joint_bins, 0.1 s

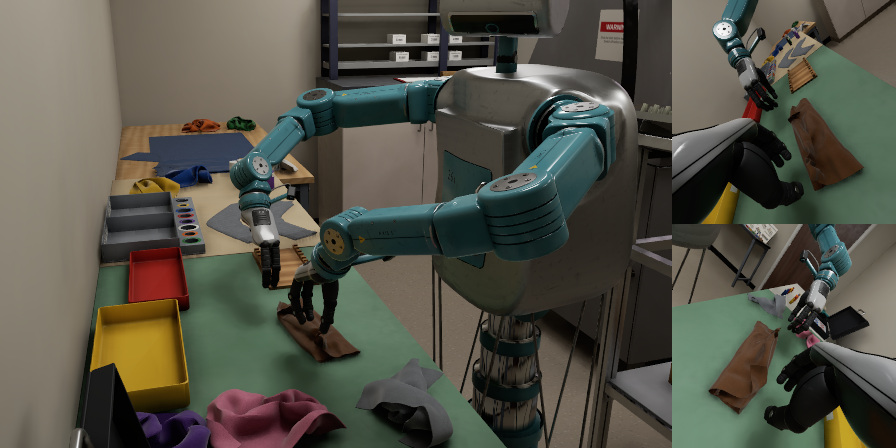R joints 89 37 -105 84 121 -44 -58, 496 -106 82, 0 4 -100, 4 100 4, 34, tips 15 23 124, 21 71 125, 4 71 125. L joints 85 47 -101 106 85 -36 -12, 456 111 82, 1 -3 -100, -36 93 -3, 33, tips 15 -23 124, 21 -71 125, 4 -71 125. Torso joints 341. Base. Camera 712 1114 589, -27 -91 -31, -96 28 0

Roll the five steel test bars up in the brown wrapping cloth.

130 126 124 132 123 132 137 96 128 127 128 128 128 128 128 128 128 127 128 128 133 109 128 154 89 128 128 128 128 128 128 128 128 128 128 128 128 128
